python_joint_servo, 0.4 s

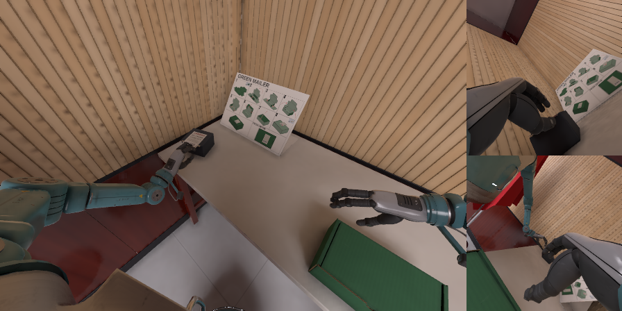R joints 101 58 -121 95 -6 45 68, 458 -168 949, 6 50 -87, -1 87 50, 80, tips 15 -1 124, 21 94 125, 4 94 125. L joints 40 59 -79 77 -90 -58 162, 575 392 864, 90 -7 -42, -42 3 -91, 22, tips 15 -28 124, 21 -65 125, 4 -66 125. Torso joints 305. Base. Head 22 44. Camera 148 33 1364, 67 26 -69, 37 -93 0
right.servo_j([1.762, 1.009, -2.120, 1.661, -0.097, 0.790, 1.194])
right.gripper.move(0.080)
right.move_thumb(0.015, -0.001, 0.124)
right.move_index(0.021, 0.094, 0.125)
right.move_middle(0.004, 0.094, 0.125)
left.servo_j([0.695, 1.022, -1.377, 1.351, -1.570, -1.021, 2.833])
left.gripper.move(0.022)
left.move_thumb(0.015, -0.028, 0.124)
left.move_index(0.021, -0.065, 0.125)
left.move_middle(0.004, -0.066, 0.125)
torso.move(0.305)
base.move(0.000, 0.000, 0.000)
head.move(0.377, 0.766)

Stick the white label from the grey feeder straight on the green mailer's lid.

right.servo_j([1.761, 1.012, -2.119, 1.663, -0.096, 0.788, 1.191])
right.gripper.move(0.079)
right.move_thumb(0.015, 0.000, 0.124)
right.move_middle(0.004, 0.093, 0.125)
left.servo_j([0.694, 1.021, -1.377, 1.352, -1.569, -1.022, 2.829])
left.move_index(0.021, -0.066, 0.125)
base.move(0.008, 0.022, 0.046)
head.move(0.375, 0.766)
